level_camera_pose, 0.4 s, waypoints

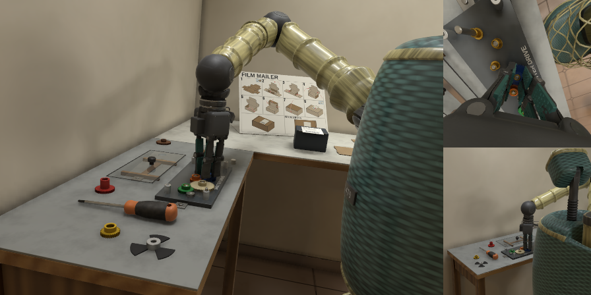R -12 254 766, 0 100 1, 59 0 -81, 16. Base. Camera 293, 2 25 97, 100 -9 0
R497564441500600501559500419016 B500500500

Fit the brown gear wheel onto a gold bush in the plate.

R497563441500600501559500419031
